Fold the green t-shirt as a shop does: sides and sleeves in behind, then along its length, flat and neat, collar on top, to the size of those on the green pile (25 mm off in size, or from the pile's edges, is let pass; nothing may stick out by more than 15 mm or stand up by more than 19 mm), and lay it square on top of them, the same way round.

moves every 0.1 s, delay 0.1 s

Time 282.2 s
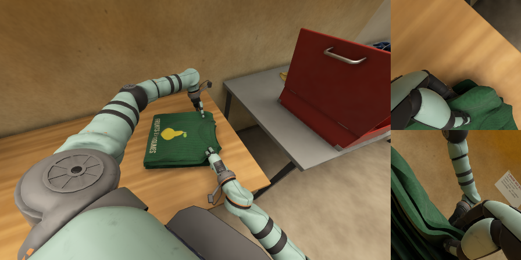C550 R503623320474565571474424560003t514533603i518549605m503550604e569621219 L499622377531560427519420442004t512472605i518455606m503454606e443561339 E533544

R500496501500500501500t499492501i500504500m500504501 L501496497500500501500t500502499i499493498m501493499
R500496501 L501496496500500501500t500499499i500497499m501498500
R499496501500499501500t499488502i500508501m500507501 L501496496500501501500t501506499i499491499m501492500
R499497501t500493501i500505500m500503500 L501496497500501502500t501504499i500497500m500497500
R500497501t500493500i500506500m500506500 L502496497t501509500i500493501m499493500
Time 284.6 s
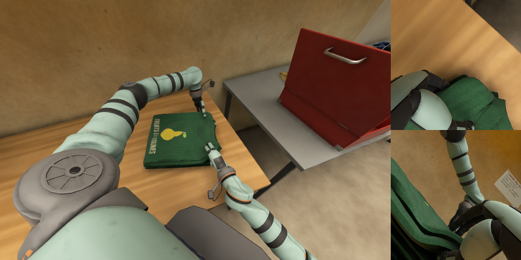C550 R503620322472565571475424560034t512516604i518562605m503563605e569619222 L500620375528561426521421443033t513483604i518438605m504438605e443559339 E533544

R505498500t500499500 L506499498i500499500m500499500
R506498500 L506498498
R506499500 L506498498
R505499500 L507499498
R506499500m500501500 L507499498
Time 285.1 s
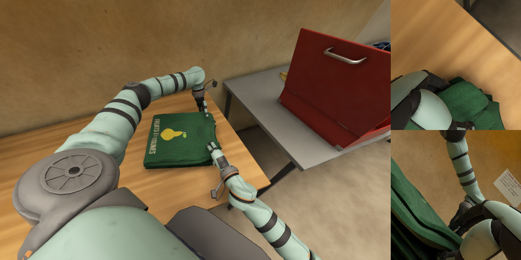C550 R506621323472565571475424560035t512516604i518563605m503563605e571619222 L503620375528561426521421443035t513484604i518437605m503437605e445559340 E533544

R506499499 L506499498m500499500
R505498499 L505499497
R504498500 L505498498
R503498500 L504498498
hold
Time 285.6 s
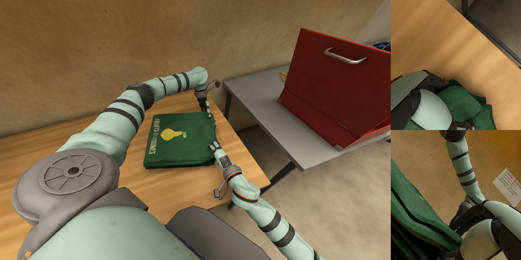C550 R508621323472565571475424560035t512515604i518563605m503564605e573618222 L506621375528561426521421443035t513484604i518437605m503436605e448560340 E533544

hold
L500498499
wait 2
R502499493500499501500t500499500i500501500
R504499487t500498500i500502500m500501500
R506499484500498500500
